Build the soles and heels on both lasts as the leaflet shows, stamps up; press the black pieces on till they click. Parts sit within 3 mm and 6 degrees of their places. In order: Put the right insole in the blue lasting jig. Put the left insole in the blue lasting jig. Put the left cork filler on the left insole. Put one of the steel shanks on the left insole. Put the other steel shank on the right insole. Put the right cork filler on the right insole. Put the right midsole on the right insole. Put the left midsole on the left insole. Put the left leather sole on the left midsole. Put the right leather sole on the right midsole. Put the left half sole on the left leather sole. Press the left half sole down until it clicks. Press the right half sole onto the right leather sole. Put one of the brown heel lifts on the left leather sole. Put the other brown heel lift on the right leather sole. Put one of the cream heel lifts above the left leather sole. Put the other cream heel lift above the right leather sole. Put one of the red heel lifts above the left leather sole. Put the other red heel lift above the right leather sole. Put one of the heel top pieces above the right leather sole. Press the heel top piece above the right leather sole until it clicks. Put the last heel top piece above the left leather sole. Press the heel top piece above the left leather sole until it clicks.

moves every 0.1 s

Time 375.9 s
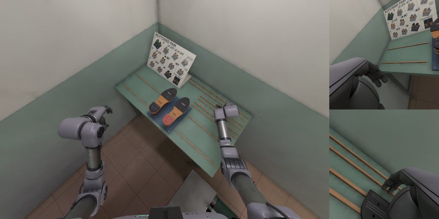C567 R616702335500600500568500573078t515500624i525593626m505593625r489540566l473537559e580644238 L420648301500600500504500400063t515493624i524414625m505414625r489460566l473462559e422649213

R500500500
R500504500
R500510500
R500515500
R500515500
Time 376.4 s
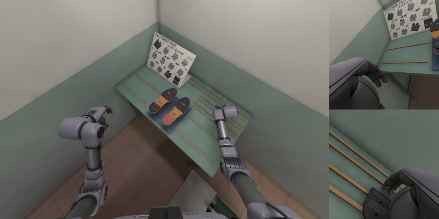C567 R616705335500600500568500573078t515500624i525593626m505593625r489540566l473537559e579644239 L420648301500600500504500400063t515493624i524414625m505414625r489460566l473462559e422649213

R499511501
hold
R500501500
hold
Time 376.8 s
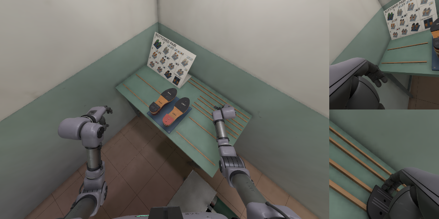C567 R616708335500600500568500573078t515500624i525593626m505593625r489540566l473537559e578644240 L420648301500600500504500400063t515493624i524414625m505414625r489460566l473462559e422649213

hold
Rt500504500i500497500m500497500
Rt500506500i500496500m500495500
Rt500506500i500496500
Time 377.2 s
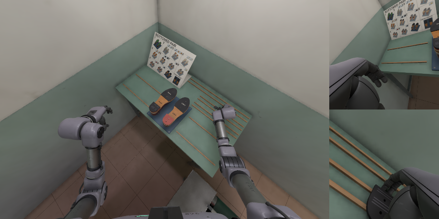C567 R616708335500600500568500573070t515504624i524590626m505590625r489540566l473537559e578644240 L420648301500600500504500400063t515493624i524414625m505414625r489460566l473462559e422649213

Rt500506500i500496500m500495500
Rt500505500i500496500m500495500
Rt500505500i500496500m500495500
Rt501500500i500495500m500500499
Rt500505500i500498500m500498499
Rt501515499i500495500m500494499r500500498l500500498
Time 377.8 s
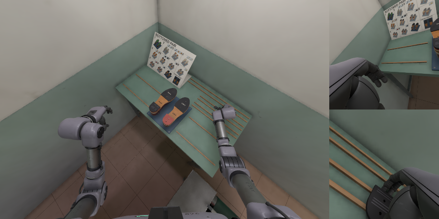C567 R616708335500600500568500573064t515507624i524585625m505586625r489540566l473537559e578644240 L420648301500600500504500400063t515493624i524414625m505414625r489460566l473462559e422649213

Rt501524498i499491500m500489499r500500497
Rt501525497i499489499m500488498l500500497
Ri499487499m500487498r500500497
Rt502524497r500500497l500500498
